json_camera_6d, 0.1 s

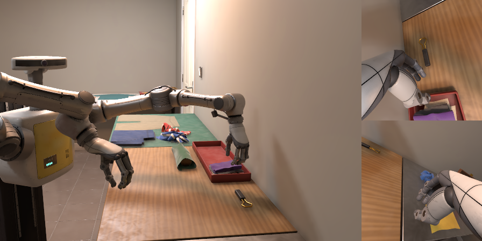R -185 184 991, 16 97 16, 94 -10 -33, 22, tips 15 32 134, 25 69 135, 7 70 135, -12 70 132. L 212 156 1392, -19 82 54, -42 -56 71, 40, tips 14 -23 134, 25 -79 135, 6 -79 136, -11 -80 132. Base. Camera 571, 1 -98 -21
{"right": {"position": [-0.185, 0.184, 0.991], "rotation": [0.308, -0.203, 0.930, 0.938, -0.096, -0.332], "gripper": 0.022, "thumb": [0.015, 0.032, 0.134], "index": [0.025, 0.069, 0.135], "middle": [0.007, 0.070, 0.135], "ring": [-0.012, 0.070, 0.132]}, "left": {"position": [0.212, 0.156, 1.392], "rotation": [-0.887, 0.093, -0.452, -0.422, -0.562, 0.712], "gripper": 0.040, "thumb": [0.014, -0.023, 0.134], "index": [0.025, -0.079, 0.135], "middle": [0.006, -0.079, 0.136], "ring": [-0.011, -0.080, 0.132]}, "base": [0.000, 0.000, 0.000]}

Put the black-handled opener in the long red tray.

{"right": {"position": [-0.185, 0.184, 0.991], "rotation": [0.308, -0.203, 0.930, 0.938, -0.097, -0.332], "gripper": 0.022, "thumb": [0.015, 0.031, 0.134], "index": [0.025, 0.070, 0.135], "middle": [0.007, 0.070, 0.135], "ring": [-0.012, 0.070, 0.132]}, "left": {"position": [0.214, 0.160, 1.377], "rotation": [-0.829, 0.114, -0.548, -0.523, -0.506, 0.686], "gripper": 0.042, "thumb": [0.014, -0.021, 0.134], "index": [0.025, -0.080, 0.135], "middle": [0.006, -0.080, 0.136], "ring": [-0.011, -0.080, 0.132]}, "base": [0.000, 0.000, 0.000]}
